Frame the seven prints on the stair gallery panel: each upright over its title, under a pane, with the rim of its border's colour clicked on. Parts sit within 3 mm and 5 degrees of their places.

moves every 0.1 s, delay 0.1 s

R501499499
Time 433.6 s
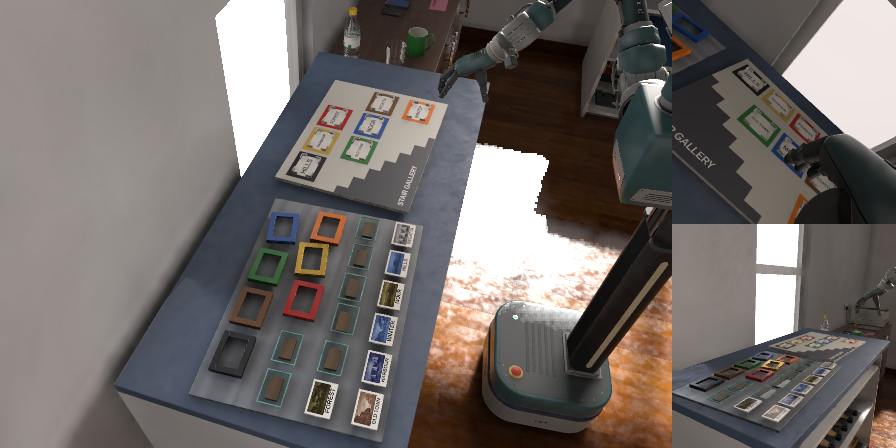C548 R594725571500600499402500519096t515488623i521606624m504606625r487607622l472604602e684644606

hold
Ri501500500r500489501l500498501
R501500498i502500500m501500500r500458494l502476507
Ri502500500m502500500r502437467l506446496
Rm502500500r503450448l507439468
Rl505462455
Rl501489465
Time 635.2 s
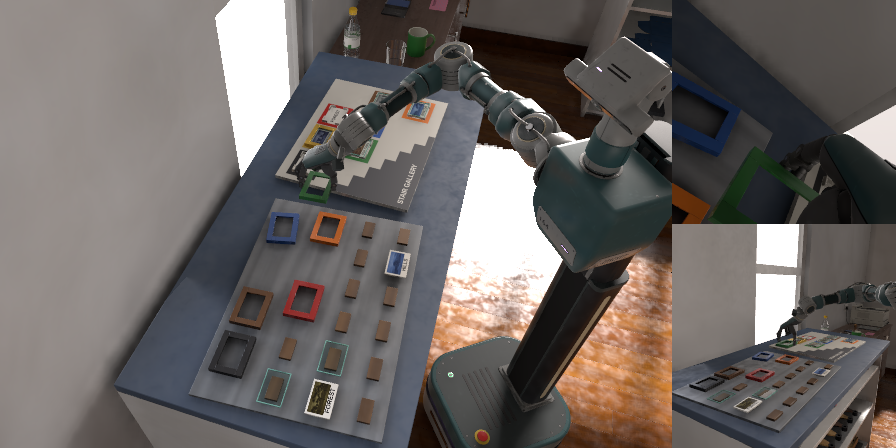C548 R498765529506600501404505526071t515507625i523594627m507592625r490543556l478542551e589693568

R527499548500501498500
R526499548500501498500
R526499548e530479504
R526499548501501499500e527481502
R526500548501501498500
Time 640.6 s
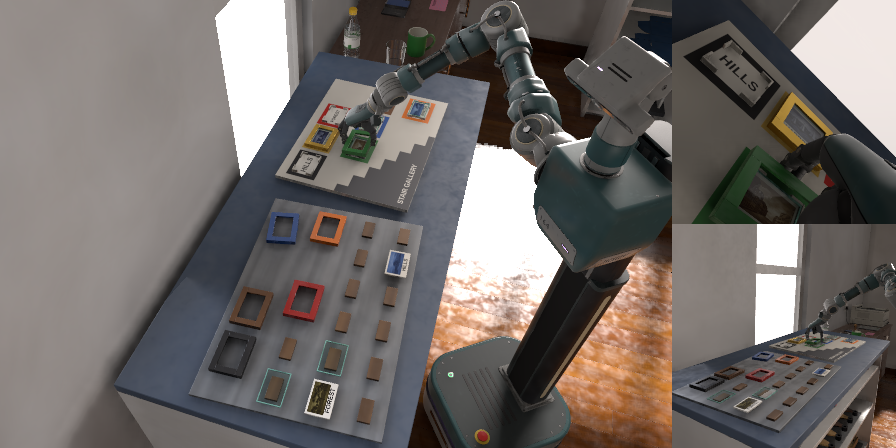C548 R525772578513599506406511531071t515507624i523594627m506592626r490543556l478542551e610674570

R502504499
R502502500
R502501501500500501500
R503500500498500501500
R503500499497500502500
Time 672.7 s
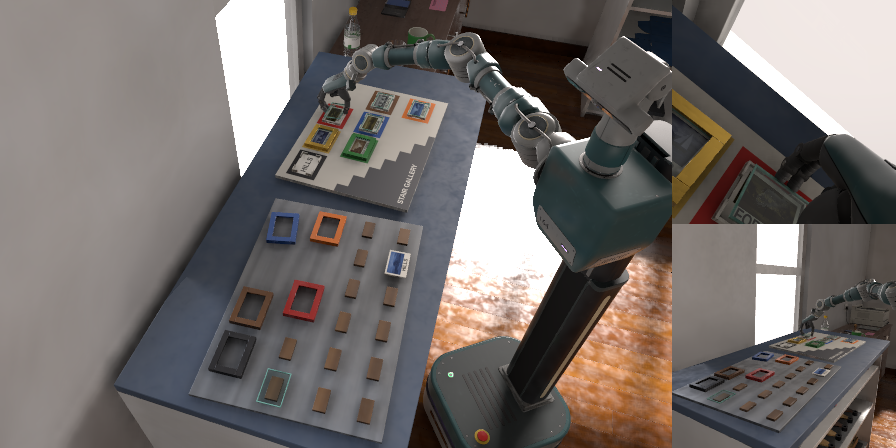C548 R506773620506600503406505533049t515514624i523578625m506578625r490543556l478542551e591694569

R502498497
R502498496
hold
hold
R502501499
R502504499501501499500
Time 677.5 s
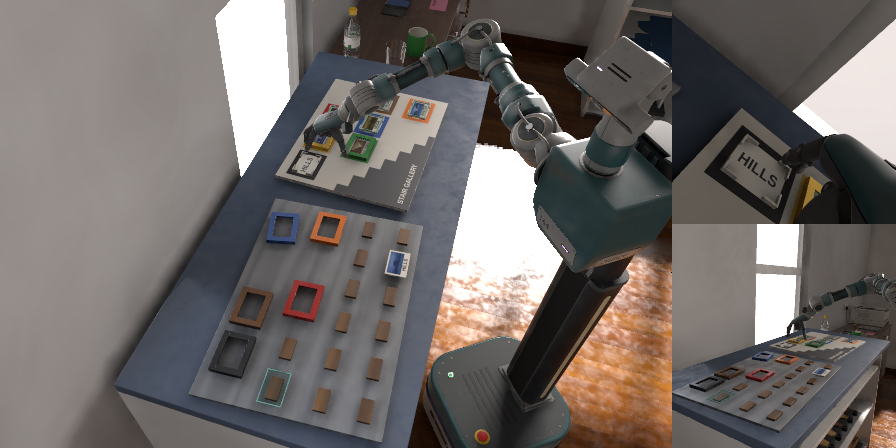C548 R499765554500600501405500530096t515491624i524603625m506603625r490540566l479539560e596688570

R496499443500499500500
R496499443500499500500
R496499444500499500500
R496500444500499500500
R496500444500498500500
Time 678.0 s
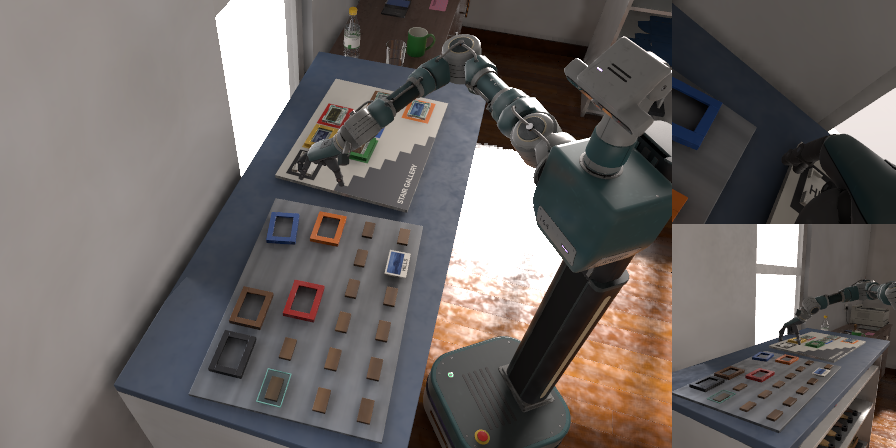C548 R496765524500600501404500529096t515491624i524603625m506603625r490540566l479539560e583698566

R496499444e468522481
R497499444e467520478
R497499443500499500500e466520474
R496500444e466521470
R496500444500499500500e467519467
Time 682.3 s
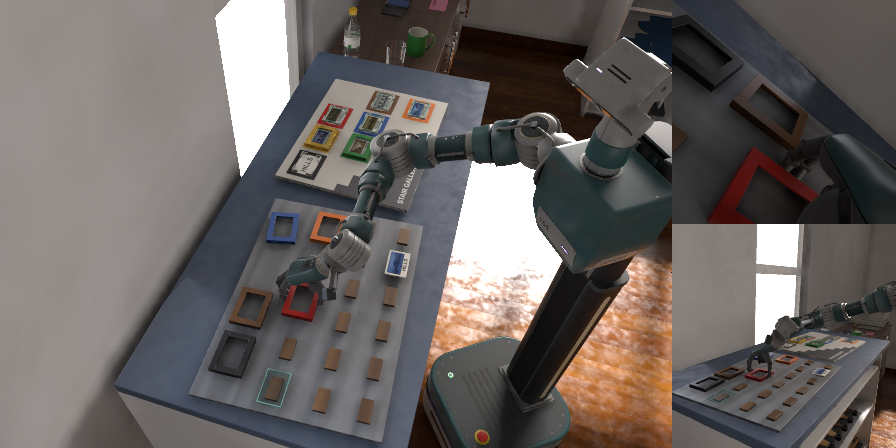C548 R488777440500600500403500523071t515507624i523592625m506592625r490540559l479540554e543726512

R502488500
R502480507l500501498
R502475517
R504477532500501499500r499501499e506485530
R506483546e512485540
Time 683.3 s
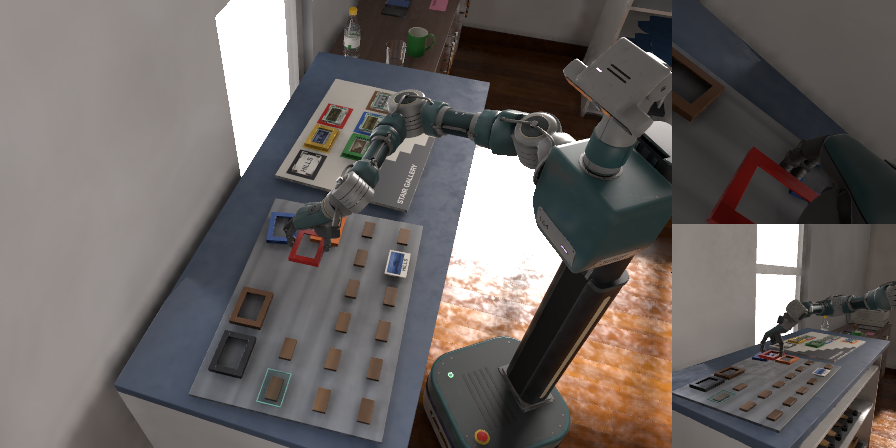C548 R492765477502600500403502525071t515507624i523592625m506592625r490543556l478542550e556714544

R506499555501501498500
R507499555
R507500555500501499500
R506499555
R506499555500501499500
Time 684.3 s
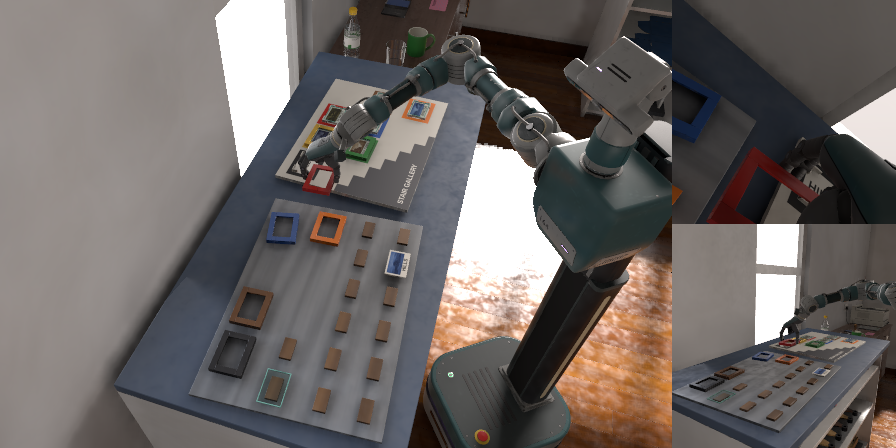C548 R498765538507600501404506529070t515507624i523592625m506592625r490543556l478542550e589693568

R506499554
R506499555500501499500e518490505
R506499555
R506499554
R507499554500501499500
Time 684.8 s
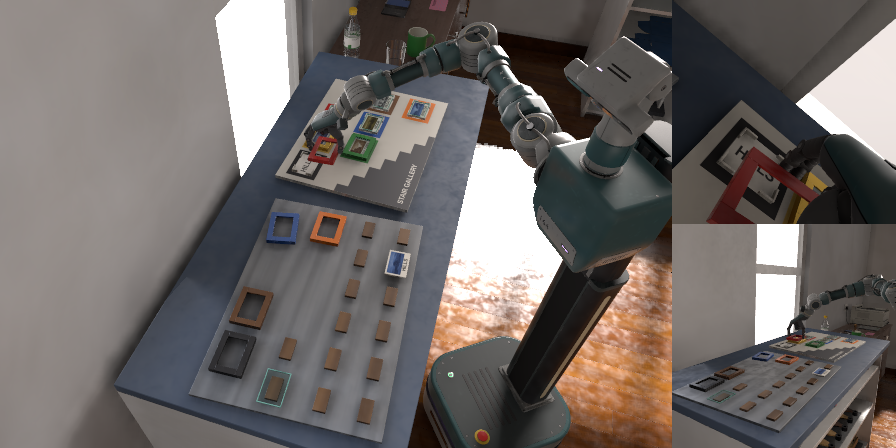C548 R500765568508600501405507530070t515507624i523592625m506592625r490543556l478542550e598687571

R507499554
R507499554501501499500
R507499555
R506499554500501500500
R505500553500501500500
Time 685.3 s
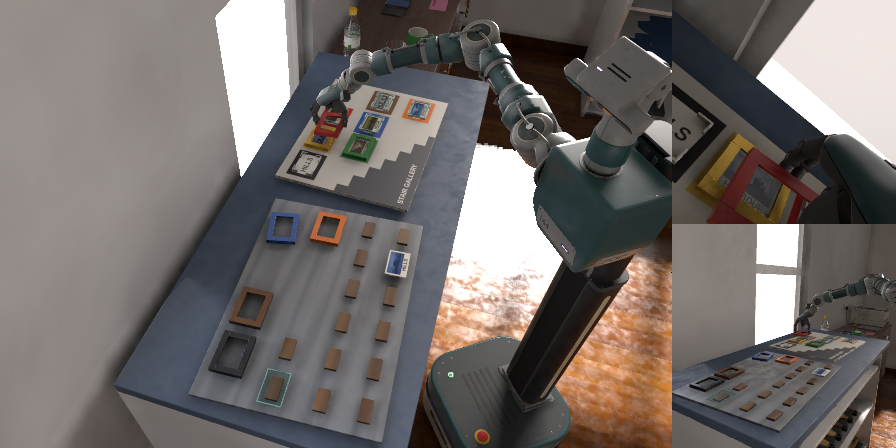C548 R504765598510600500406509532070t515507624i523592625m506592625r490543556l478542550e598687571

R506502550
R505506542501500499500
R504510531
R502512516
R502510505
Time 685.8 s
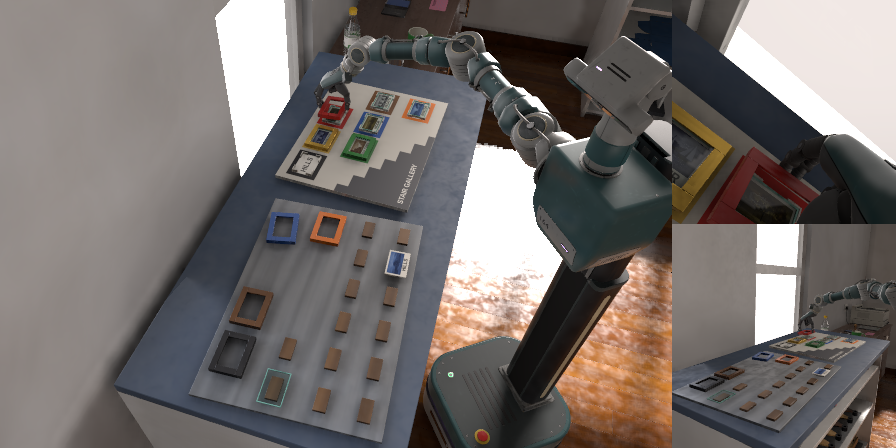C548 R505769619511599501406510533070t515507624i523592625m506592625r490543556l478542550e590694568

R502505499
R502501498
hold
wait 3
R502498497
R502498496
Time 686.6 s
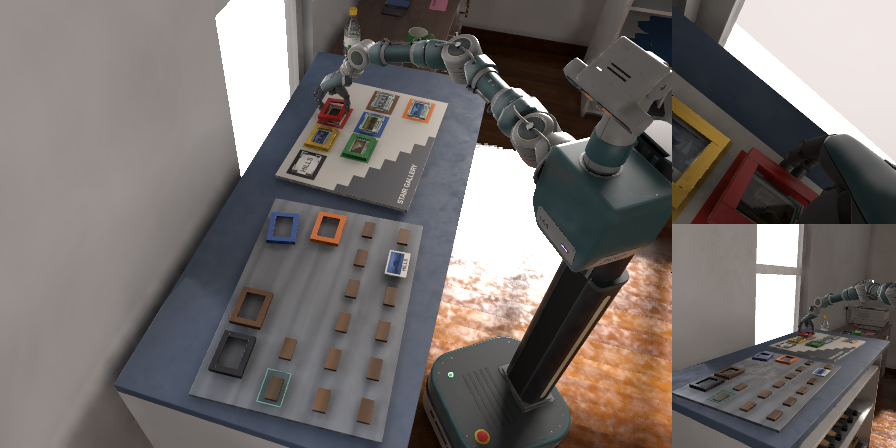C548 R506771619511599501406510533070t515507624i523592625m506592625r490543556l478542550e589695568

hold
hold
hold
R502501499501501500500
R502503499
R502504499
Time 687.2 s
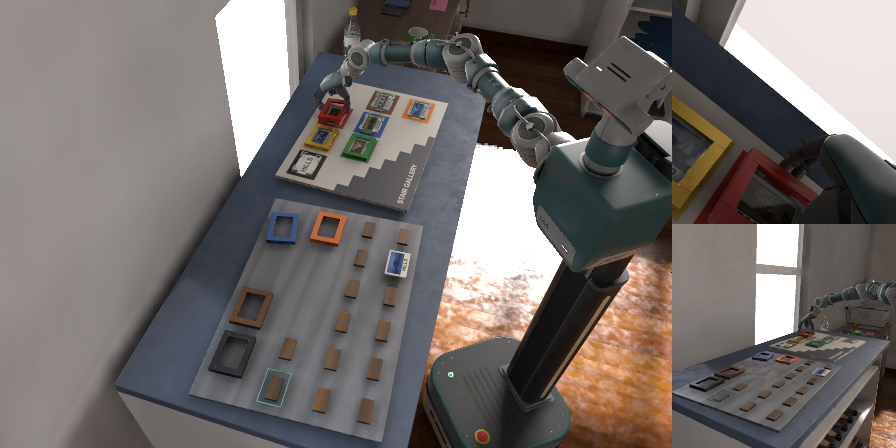C548 R506772619511599502406510534070t515507624i523592625m506592625r490543556l478542550e589695568

R502503499
R502502500
R503500500
R504500499498500501500
R504500499497500502500
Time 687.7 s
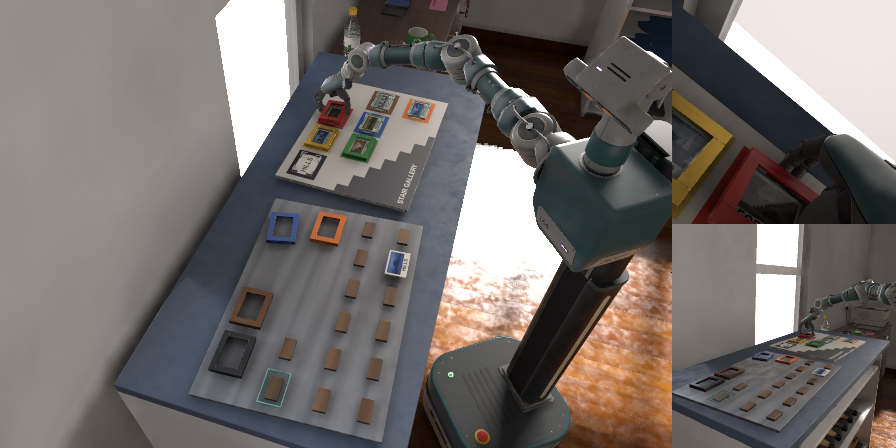C548 R506773619511599501406510534070t515507624i524592625m506592625r490543556l478542550e589695568

R504500498499500503500
R503500498500500505500
R503501497501500507500
R503502497502501507500
R503501498502501504500
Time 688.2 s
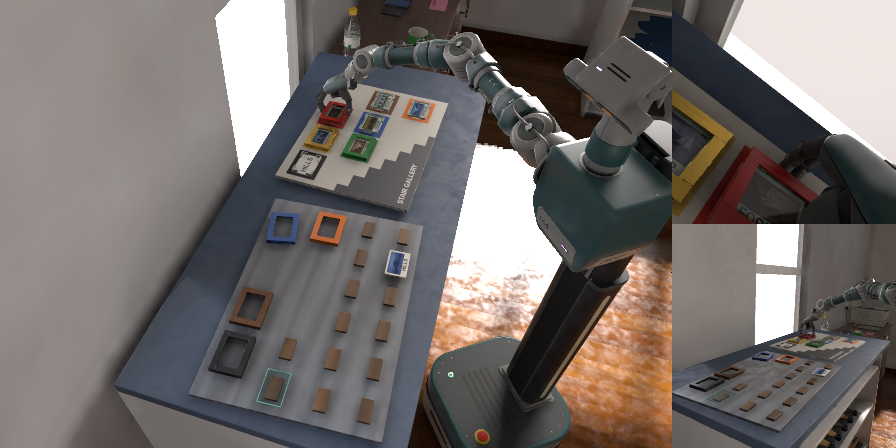C548 R507775619502600500406502533070t515507624i523592625m506592625r490543556l478542550e592692569

R502500498501500502500
hold
hold
Rt501517499i500491501m499491500
R501499498t500506500i500497500m500497500
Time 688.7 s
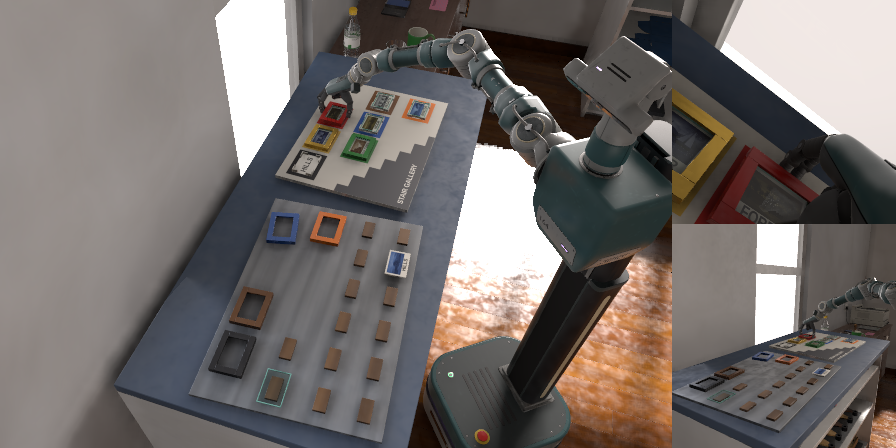C548 R507775619500600502406499534071t515506624i524592625m506592625r490543556l478542550e593692570

Rt500499500i500501500m500501500
R501498498t500499500i500501500m500501500
R501497498t500498500i500502500m500502500
R501495499t500498500i500502500m500502500
R500492499499500500500t500494500i500504500m500504500r500499501l500499501
R499490499t500494500i500502500m500503500r500499502l501497503
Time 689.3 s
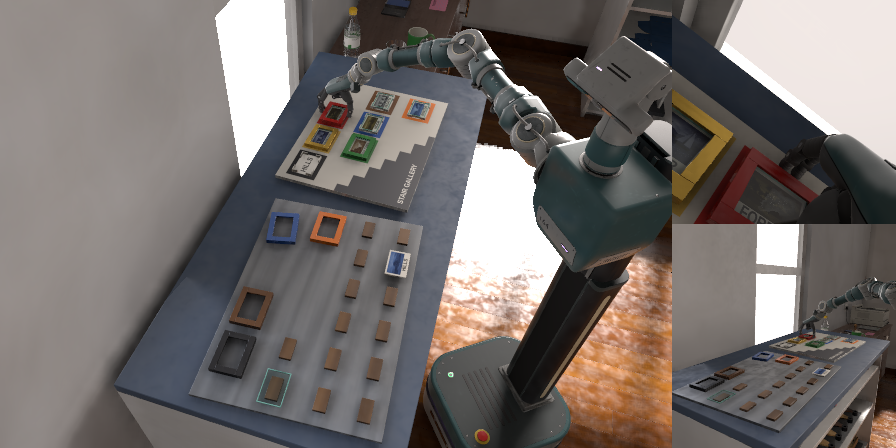C548 R507774619500600501406499534077t515503624i524596625m506595625r490543556l478542550e593692570

R499493498499500500500i500499500m500501500r500498506l500499504
Rm500498500r500499504l501498504
Rr500499507l501499505
Rr500499505
R501498498t500504500i500496500m500498500r500499504l500500504
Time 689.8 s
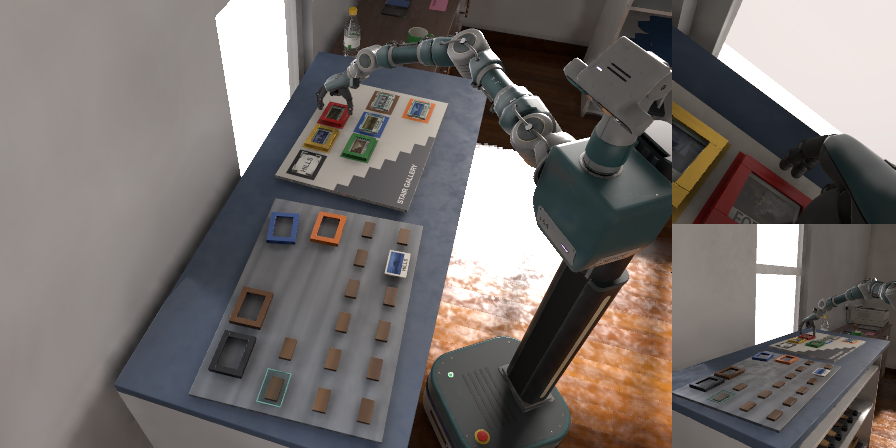C548 R506772619500600500406500534083t515498624i524596625m506596625r490541563l479539557e593692570

Rt500509500i500491500m500492500
Rt500513500i500487500m500488500
Rt500511500i500494500m500488500
Rt500505500i500495500m500495500
Rt500499500i500499500
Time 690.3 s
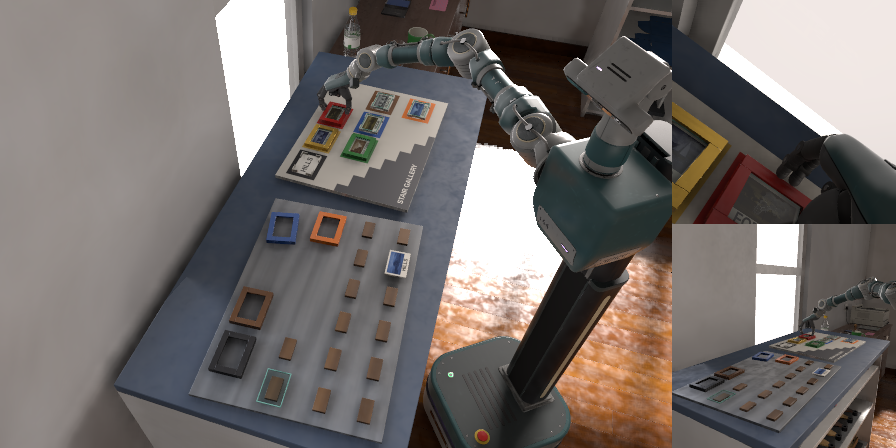C548 R506772619500600500406500534058t515511624i524584625m506583625r490540566l479539560e593692570

Rt500505500i500495500m500498499l500500499
Rt500501500i500498500m500498500l501500500
Rt500506500i500497500m500497500l500500499
Rt500499500i500501500m500499500l501500500
Rt500499500
R501500498i500501500
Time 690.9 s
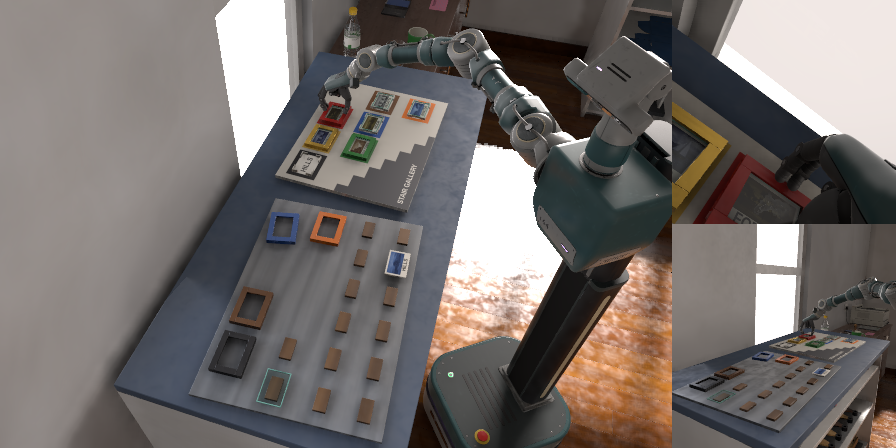C548 R506772619500600500406500534052t515513624i524581625m506580625r490540566l479539559e593692570

R501502498
R501504498
R501505498
R501507498
R501510498500500499500m500501501
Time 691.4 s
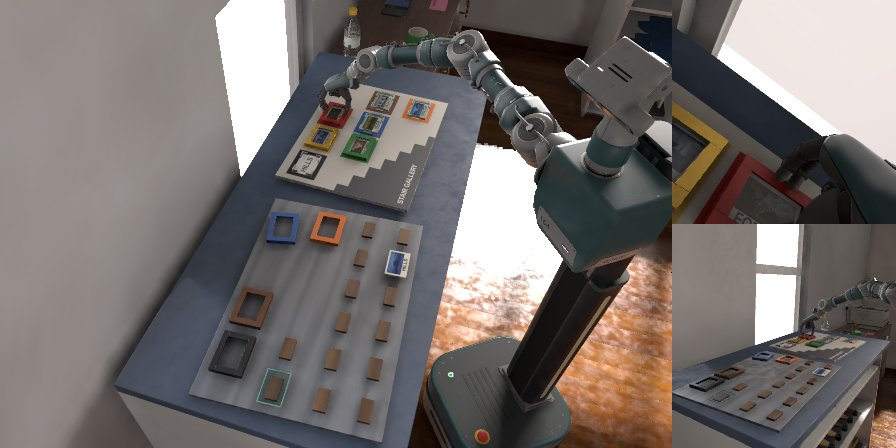C548 R506773619499600500406499534053t515512624i524581625m506580625r490540566l479539559e592693569

R501512498
R501514498t499501500
hold
hold
R501504497t499498500i499503500m500505501
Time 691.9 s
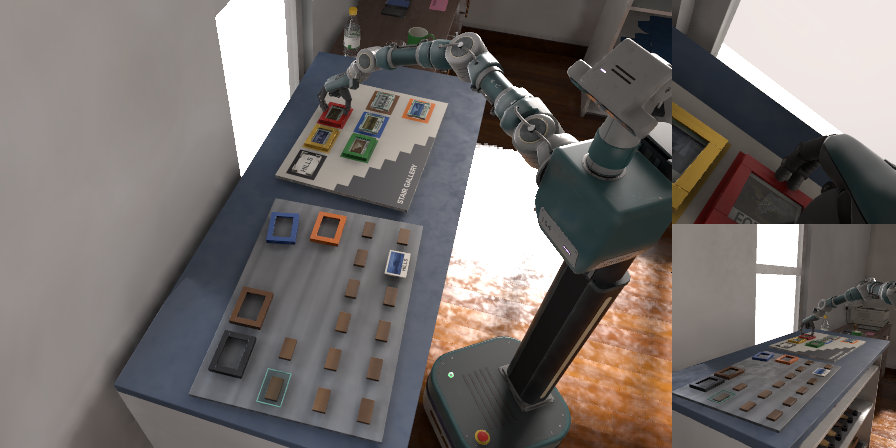C548 R506773619499600500406499535053t516512624i524581625m507580625r490540566l479539559e591694569

R501496497t499491500i499509500m500512501
R501490498t499483500i499517500m500519501
R501485496t500482500i500519499m499526499
R499482485t500486500i500512500m500514499
R497481474i501505500m500504500
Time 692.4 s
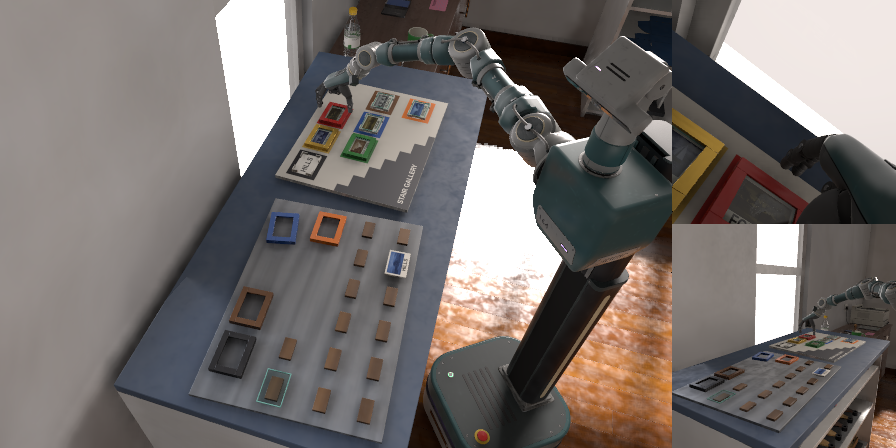C548 R506768618500600500406500534096t515492624i523602625m506606625r490540566l479539559e595690570

R492487462m500498500
R489493453500499500500m500498500
R487497447i500501500e501496500
R487499446e499501500
R487499446500499500500
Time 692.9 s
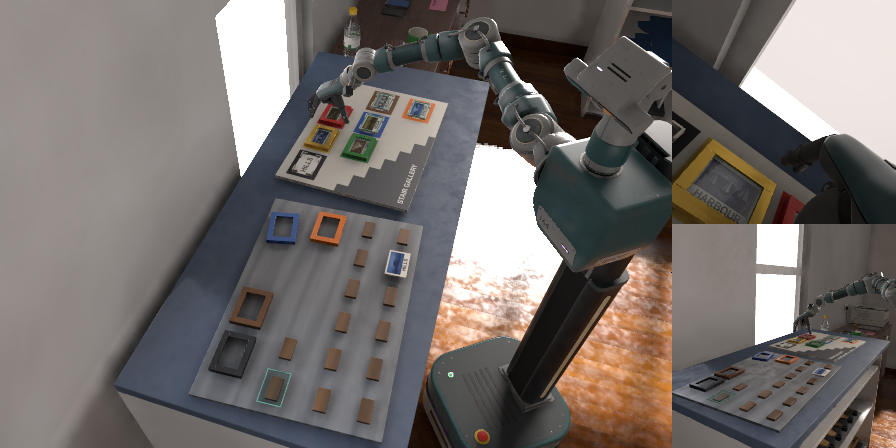C548 R499765593500600500405500533096t514490624i524603625m506604625r490540566l479539559e598685570

R487499446
R487500445
R487500445
R487500446500499500500
R487499446
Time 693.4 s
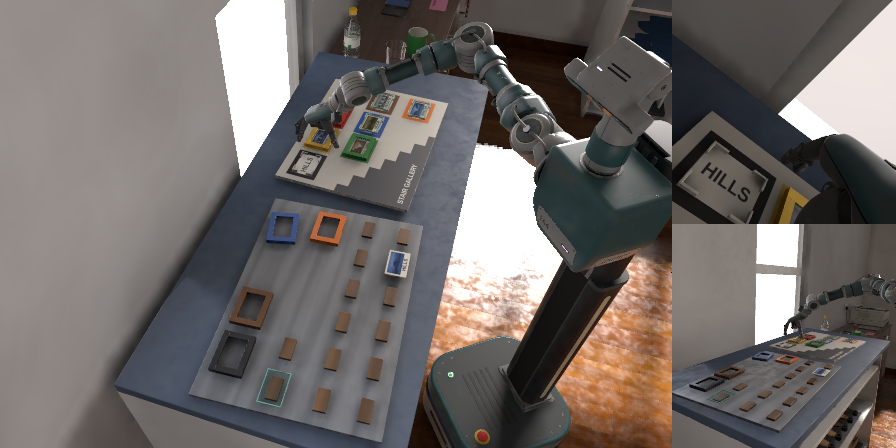C548 R492765564500600500405500531096t514490624i524603625m506604625r490540566l479539559e593689569

R488499446500499500500
R488500446
R488500446500499500500
R488499446
R488499446500499500500
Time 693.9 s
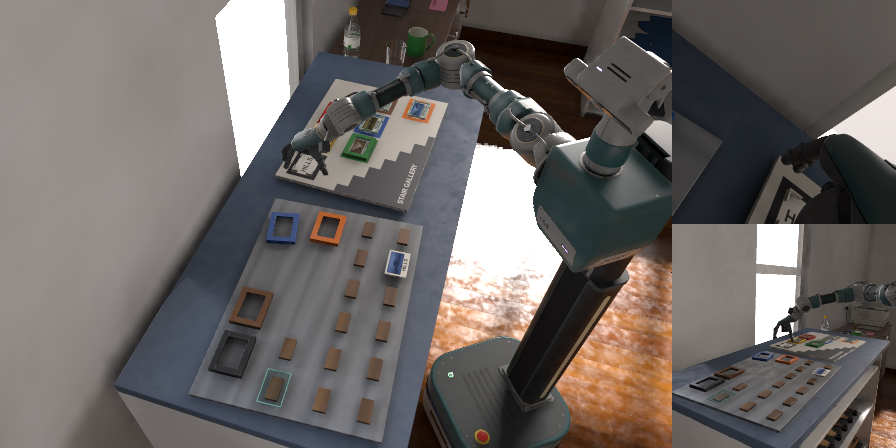C548 R484765535500600500405500530096t514490624i524603625m506604625r490540566l479539559e581700565

R487500446
R487500446500499500500
R488499446500498500500
R488499447e470517473
R488499447
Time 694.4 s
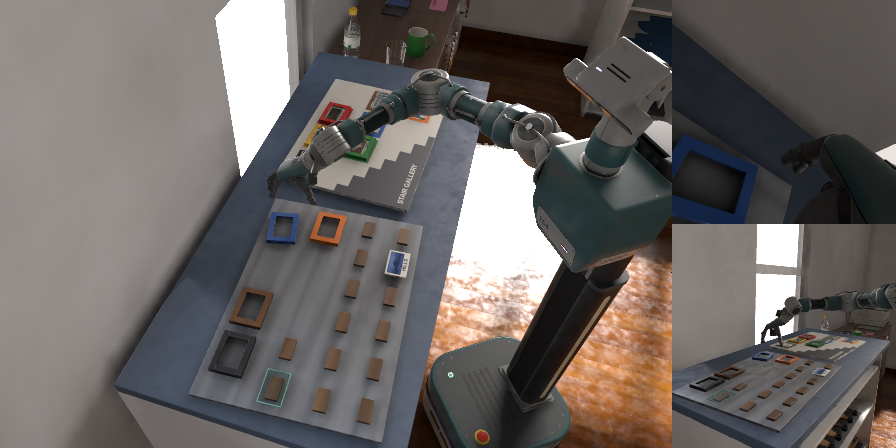C548 R476765506500600500404500528096t514490624i524603625m506604625r490540566l479539559e565712552

R488499446500499500500
R488500446
R487500447
R488500447500499500500
R488499446
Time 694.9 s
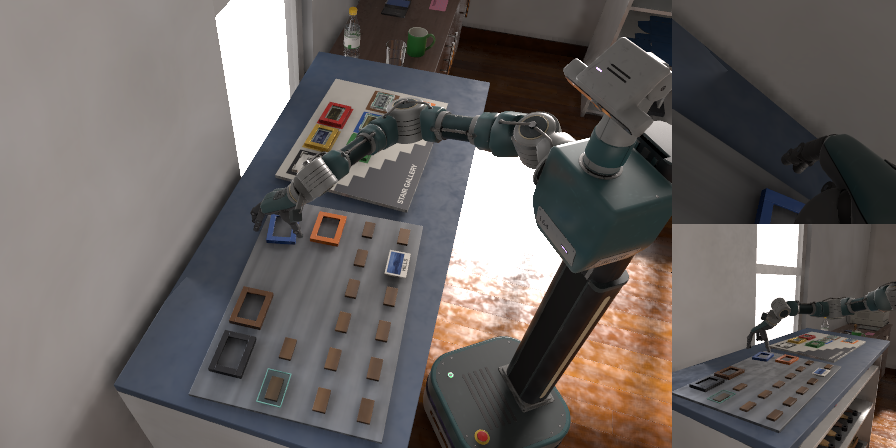C548 R469765477501600500404501526096t514490624i524603625m506604625r490540566l479539559e550720532

R488499446500499501500e478504456
R488499446500499501500e480501455
R488499447
R488500447500499500500
R489502449
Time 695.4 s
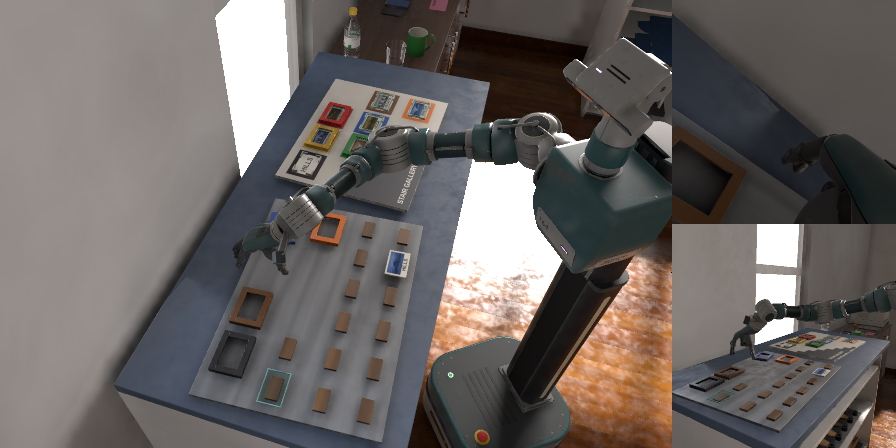C548 R461765448501600500403501525096t514490624i524603625m506604625r490540566l479539559e539722506

R491506458500499501500
R493511469
R497512483
R500511494
R502506500
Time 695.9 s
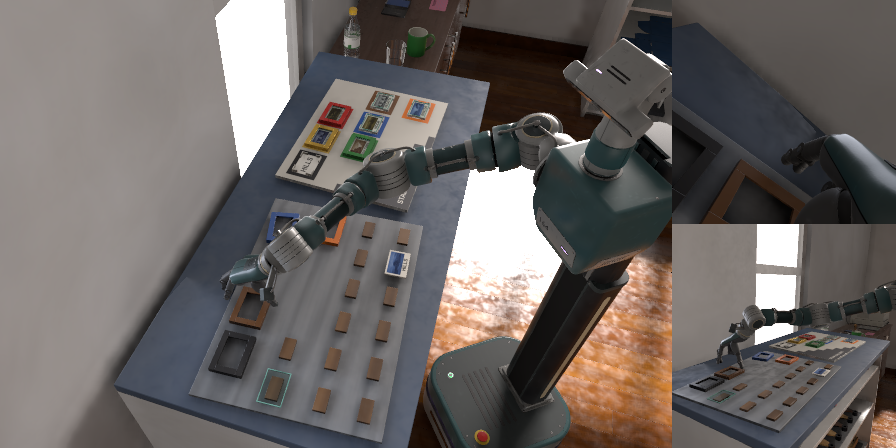C548 R457770434500600500403500524096t515490624i524603625m506604625r490540566l479539559e538723491

R502502500
hold
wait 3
R501499501
hold
R501499501
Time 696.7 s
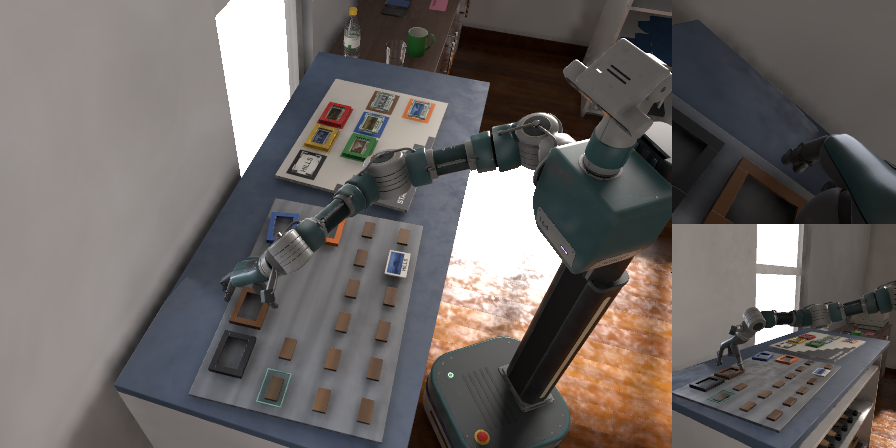C548 R457771435500600500403500524096t515490624i524603625m506604625r490540566l479539559e538723492

hold
hold
hold
R501504499500499500500t500507501i500495500m500495500
R501509499
R501511499i500495500m500495500
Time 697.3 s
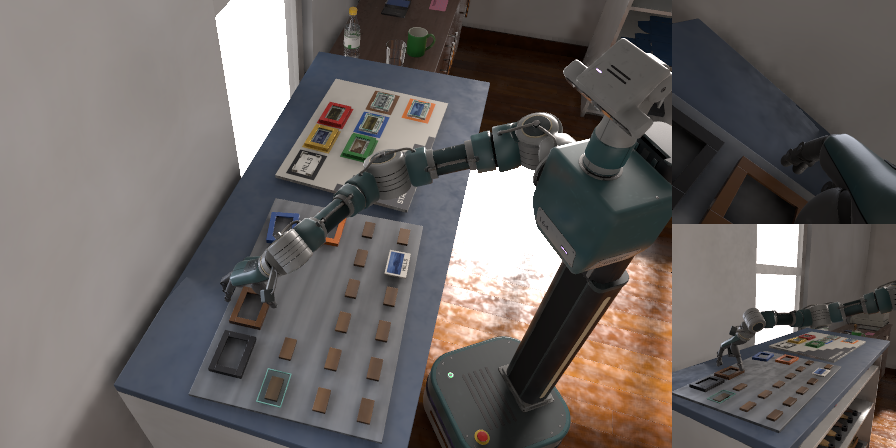C548 R457773435500600500403500523088t515496625i524598626m506600625r490540566l479539559e538724492

R502511500t500504500i500495500m500495500
R502509500i500495500m500495500
R501505500t500503500i500495500m500495500
R501501499t500503500i500495500m500495500
Rt500503500i500495500m500495500
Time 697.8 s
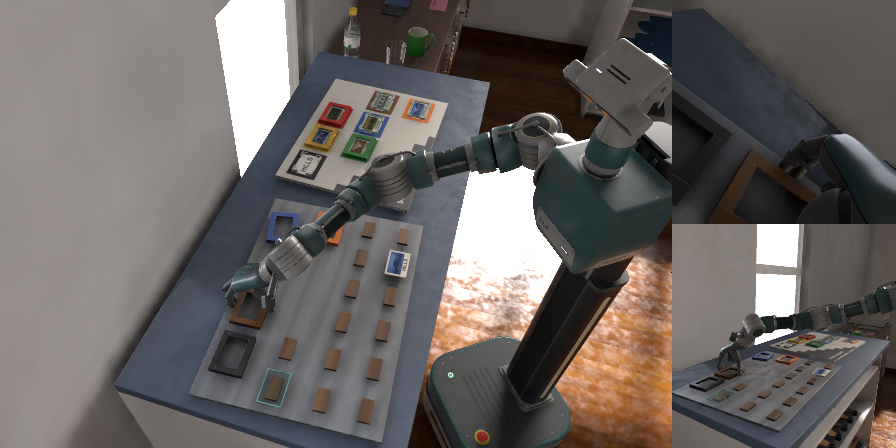C548 R457777435500600500403500523076t515501625i524591625m506592625r490540566l479539559e539726491

Rt500503500i500495500m500495500
Rt500498500i500501500m500495500
Rt500502500i500498500m500499500
R501499500t501512501i500494501m500496500r500500498l500500499
Rt501522500i499490500m500493499r500500497l500500497
Rt501524500i499489500m500490499
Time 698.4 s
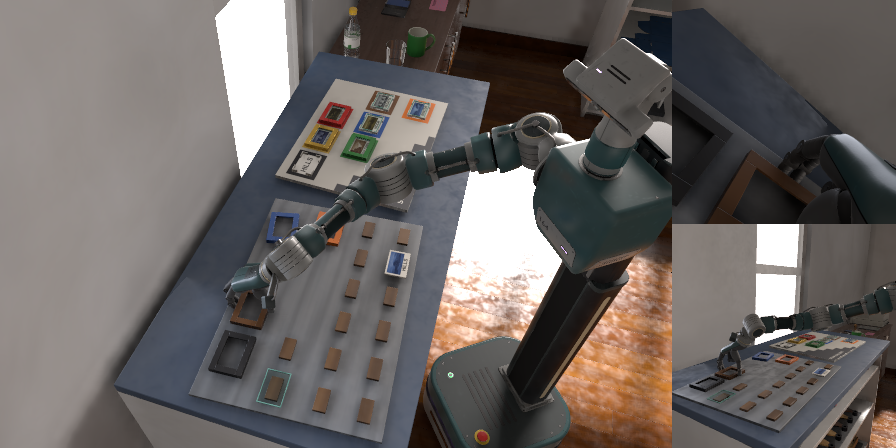C548 R457777435500600500403500523072t515502625i524588626m506589625r490540565l479539559e539726491

Rr500500497l501500497
Rt501522499i499488500m500489499r500500497
Rl501501498
R502495500r500500497l500500498e498495500
R502489501
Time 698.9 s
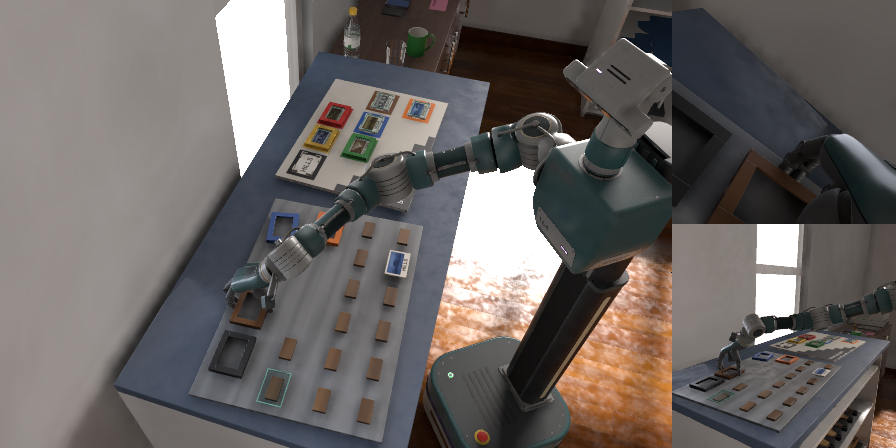C548 R457777435500600500403500523071t515503625i524588626m506588625r490540561l480540555e538725491

R502481505500499500500r500501497l500500498
R504476512500497499500
R506476527500494499500
R508482540501492499500r499501499l500501499
R510489547501491498500
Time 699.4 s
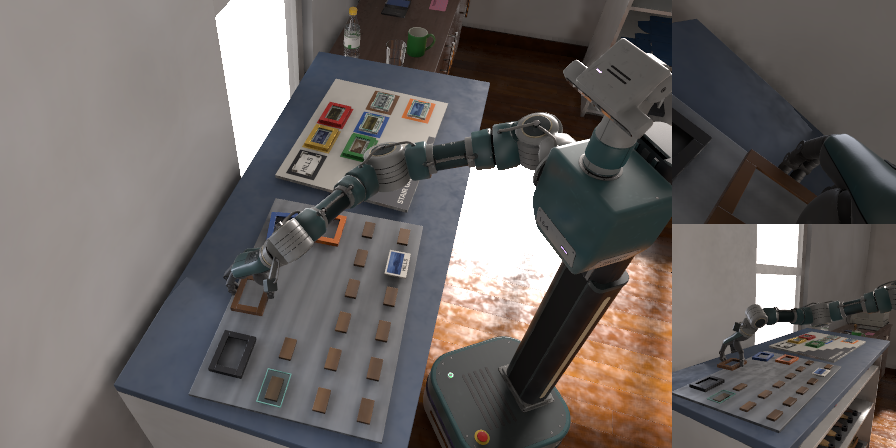C548 R458767443501600500401501517071t515503625i524588626m506588625r491541557l479540552e539722505

R510494548501490497500e511494546
R510497548501490498500r500501499l500501499e514493546
R510499548501490498500
R510500548501490498500
R510499549501490498500
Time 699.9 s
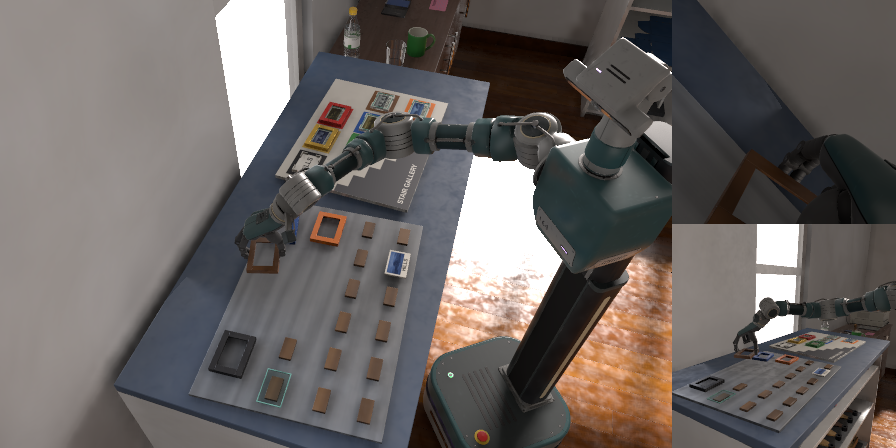C548 R464765470504600503400504499071t515503625i524588626m506588625r490542556l478541551e547719529

R510498549500490498500
R510499549500490498500
R509500548501490498500
R509501546501490498500
R508503539501492498500
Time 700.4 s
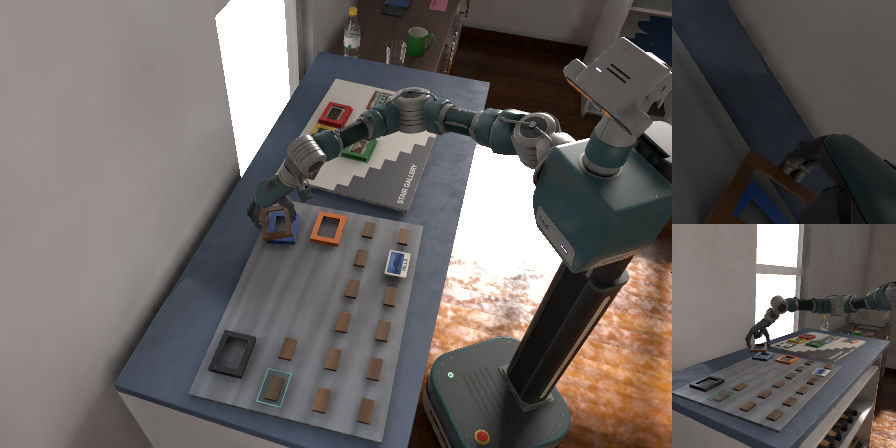C548 R468765497507600506402508480071t515503625i524588626m506588625r490542556l478541551e559714547

R507506531501494498500
R505507519500496499500
R503507509500498500500
R502504502
hold
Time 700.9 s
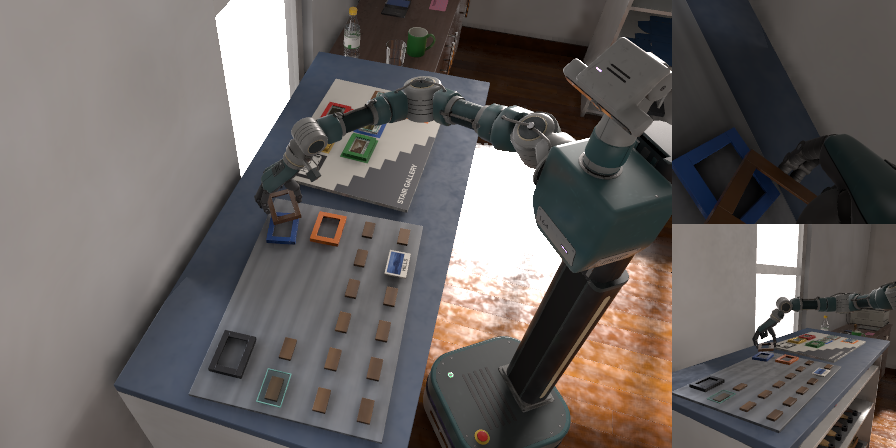C548 R471769509509599507405510472071t515503625i524588626m506588625r490542556l478541551e563713551

hold
hold
B500499497
B499495488
B498490475
B496485461
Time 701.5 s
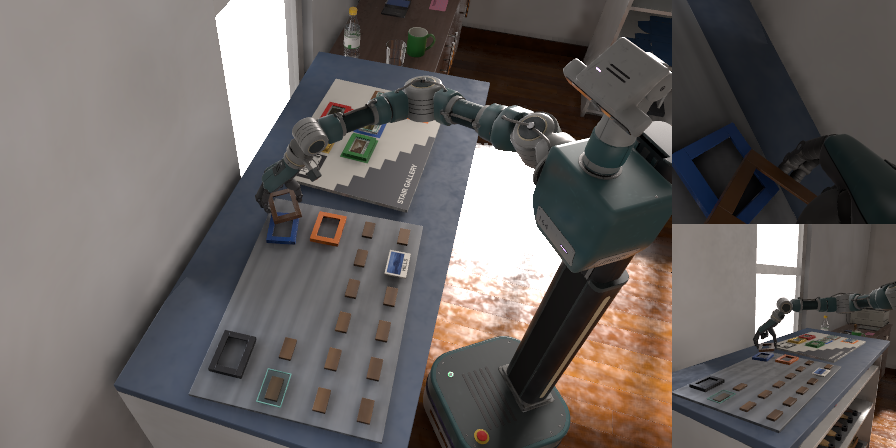C548 R472769513509599507404510474071t515503625i524588626m506588625r490542556l478541551e566713555

B494481450
B493477441
R502499499 B493474433
B492472428
B491471425
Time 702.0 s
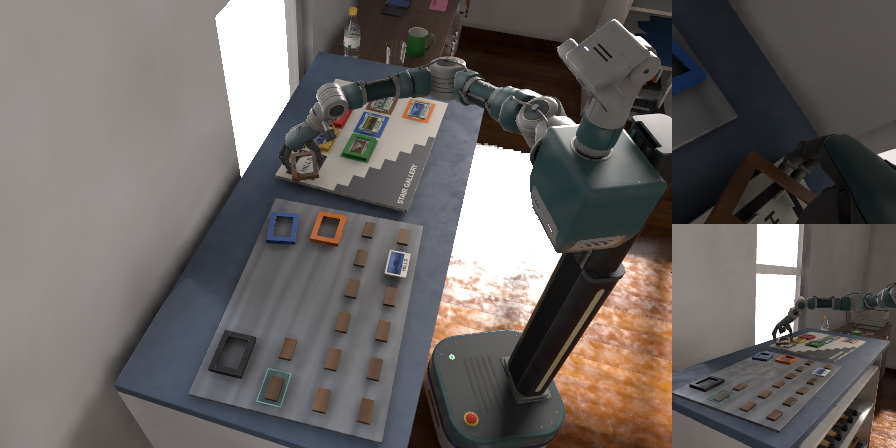C548 R488769562510599505401510495071t515503625i524588626m506588625r490542556l478541551e592713584

B491471424
B491472425
B492473429
B493475435
B494478444
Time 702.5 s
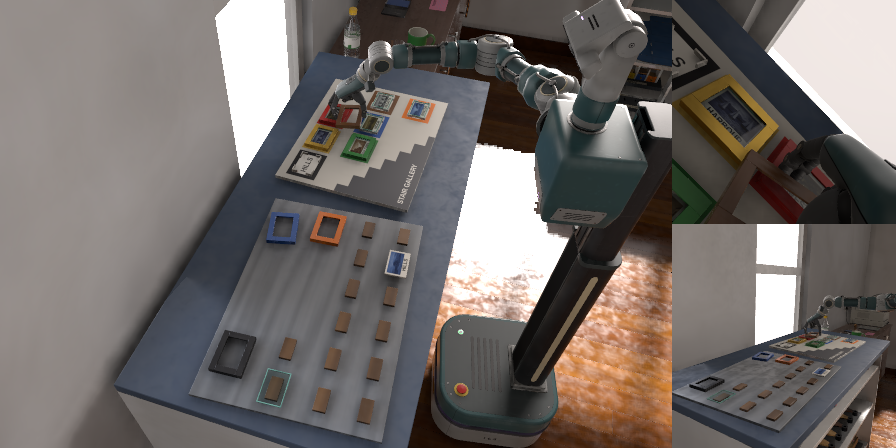C548 R525769617511599502403510523071t515503625i524588626m506588625r490542556l478541551e629713609

B495482454
B496487465
B498492477
Rt500522499i500489500r500501500 B499496490
hold
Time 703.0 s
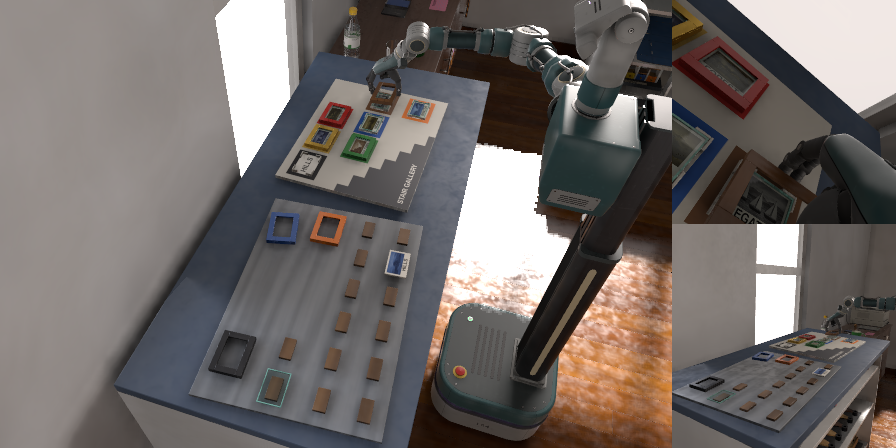C548 R549769640511599500407510536071t515503625i524588626m506588625r490542556l478541551e647713617

hold
hold
hold
R497502497
R493505495
